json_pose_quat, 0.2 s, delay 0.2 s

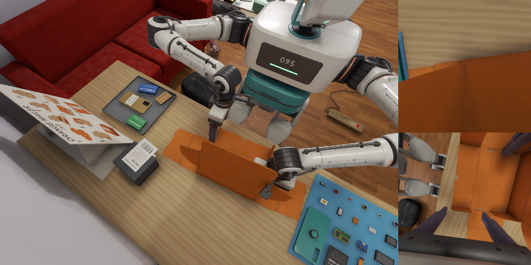R 386 -113 86, 2 0 -100, 99 10 2, 106. L 482 122 15, 0 0 -100, 10 -99 0, 2. Base. Camera 741 20 735, -40 -25 -88, -53 85 0
{"right": {"position": [0.386, -0.113, 0.086], "rotation": [0.008, 0.672, 0.741, 0.008], "gripper": 0.106}, "left": {"position": [0.482, 0.122, 0.015], "rotation": [0.000, 0.999, 0.051, 0.001], "gripper": 0.002}, "base": [0.000, 0.000, 0.000]}

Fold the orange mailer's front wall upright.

{"right": {"position": [0.384, -0.114, 0.039], "rotation": [0.000, 0.672, 0.740, 0.001], "gripper": 0.092}, "left": {"position": [0.481, 0.123, 0.001], "rotation": [-0.001, 0.998, 0.056, -0.002], "gripper": 0.000}}
